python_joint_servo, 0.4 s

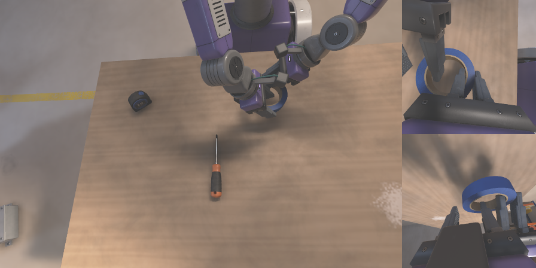R joints 1 72 0 68 23 43 72, 566 -3 572, 0 58 -82, -100 -1 0, 50. L joints 1 65 0 94 36 26 57, 478 -2 555, 0 -57 -82, -100 0 0, 21. Torso joints 12. Camera 824 -125 1122, -30 -12 -95, -2 99 -12
right.servo_j([0.013, 1.265, -0.002, 1.180, 0.398, 0.742, 1.250])
right.gripper.move(0.050)
left.servo_j([0.016, 1.132, 0.000, 1.638, 0.621, 0.450, 0.986])
left.gripper.move(0.021)
torso.move(0.012)

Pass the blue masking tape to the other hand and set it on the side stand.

right.servo_j([0.020, 1.313, 0.000, 1.144, 0.400, 0.731, 1.240])
left.servo_j([0.017, 1.131, 0.001, 1.639, 0.621, 0.449, 0.985])
left.gripper.move(0.000)
